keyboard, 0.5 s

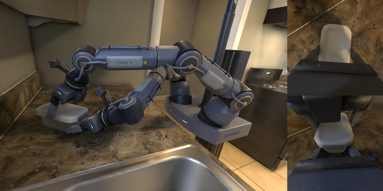R -218 287 441, -88 42 21, 23 0 97, 76. L -273 243 456, -47 87 14, 28 0 96, 97. Camera 307, 3 33 94, 100 -9 0

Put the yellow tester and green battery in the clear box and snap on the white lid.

R> s1 z24 L> r1 w1 z13
